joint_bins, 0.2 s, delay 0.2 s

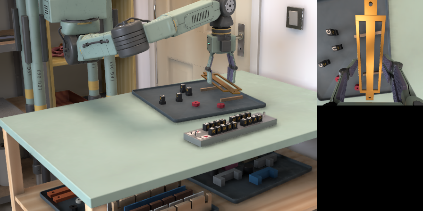R joints -4 102 -78 102 -75 99 -64, 495 404 67, 0 0 -100, 14 99 0, 64. Torso joints 529. Base. Camera 2009 -461 534, -88 37 -31, 39 92 -2

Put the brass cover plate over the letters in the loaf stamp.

141 129 125 119 127 128 139 113 128 128 128 128
